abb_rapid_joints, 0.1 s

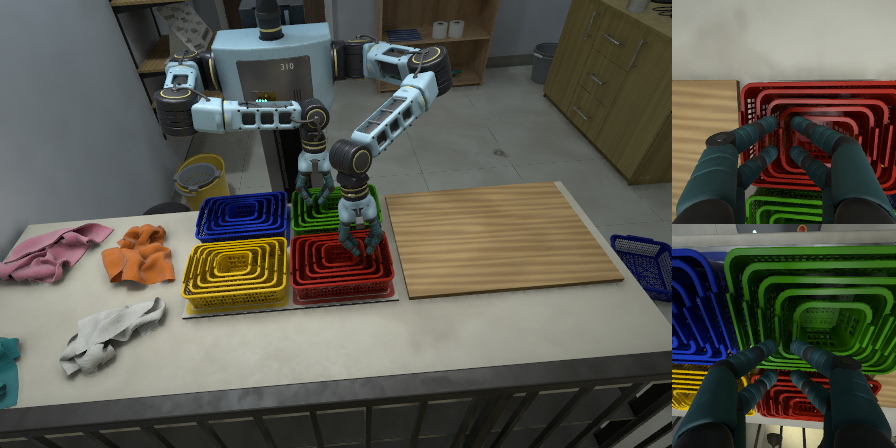R joints 96 -1 -98 98 83 -88 9, 377 82 124, 21 -8 -98, 0 100 -8, 13, tips 19 -15 131, 19 14 131, -19 15 131, -19 -15 131. L joints 105 36 -114 89 -90 72 -38, 565 185 124, 21 8 -98, -1 -100 -8, 13, tips 19 15 131, 19 -15 131, -19 -15 131, -19 14 131. Torso joints 670. Base. Camera 1191 114 806, -72 2 -70, 7 100 -5
T_ROB_R: MoveAbsJ [96.0,-0.7,-97.7,98.2,83.4,-87.7,8.9], vmax, fine, tool0;
T_ROB_R: g_MoveTo 12.8;
T_ROB_R: Set_thumb [18.8,-14.7,131.5];
T_ROB_R: Set_index [18.6,14.3,131.1];
T_ROB_R: Set_middle [-18.6,14.8,130.8];
T_ROB_R: Set_ring [-18.6,-14.7,131.4];
T_ROB_L: MoveAbsJ [105.1,35.6,-113.5,89.4,-90.1,71.9,-37.7], vmax, fine, tool0;
T_ROB_L: g_MoveTo 13.3;
T_ROB_L: Set_thumb [18.6,14.9,130.7];
T_ROB_L: Set_index [18.6,-14.5,131.0];
T_ROB_L: Set_middle [-18.6,-14.5,131.0];
T_ROB_L: Set_ring [-18.6,14.4,131.1];
Set_torso [669.7];
Set_base [0.0,0.0,0.0];

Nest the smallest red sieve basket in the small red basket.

T_ROB_R: MoveAbsJ [98.7,6.8,-92.9,104.6,87.6,-90.2,7.5], vmax, fine, tool0;
T_ROB_R: g_MoveTo 26.8;
T_ROB_R: Set_thumb [18.8,-25.7,131.5];
T_ROB_R: Set_index [18.6,26.2,131.1];
T_ROB_R: Set_middle [-18.6,25.8,130.8];
T_ROB_R: Set_ring [-18.6,-25.7,131.4];
T_ROB_L: MoveAbsJ [110.2,43.9,-112.1,99.5,-90.4,73.2,-35.9], vmax, fine, tool0;
T_ROB_L: g_MoveTo 28.9;
T_ROB_L: Set_thumb [18.6,26.9,130.8];
T_ROB_L: Set_index [18.6,-27.0,131.0];
T_ROB_L: Set_middle [-18.6,-27.5,131.0];
T_ROB_L: Set_ring [-18.6,27.4,131.1];
Set_base [0.0,0.2,0.0];
